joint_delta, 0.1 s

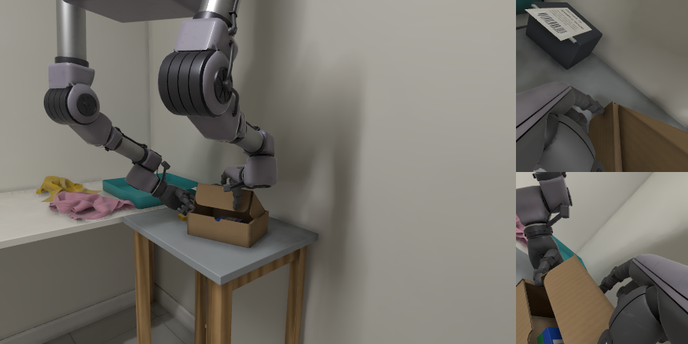R joints -34 -1 106 79 -43 -101, 274 -85 145, 44 35 -83, 53 65 55, 49, tips 17 3 125, 24 89 126, 5 44 70, -11 40 62, -27 38 56. L joints -12 -2 75 67 -43 -5, 328 58 62, -3 -90 -43, -93 -13 34, 71, tips 15 11 122, 26 -106 124, 5 -44 74, -11 -40 66, -27 -38 60. Torso joints 791. Base. Camera -544 -489 391, 91 36 -19, 37 -93 4

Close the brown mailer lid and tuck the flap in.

R501509485551505433497t498502500i500499500m500500499r500501499l500501498 L497501495515508473485t487494500i500501500m500500500r500500500l500500499 B500500500
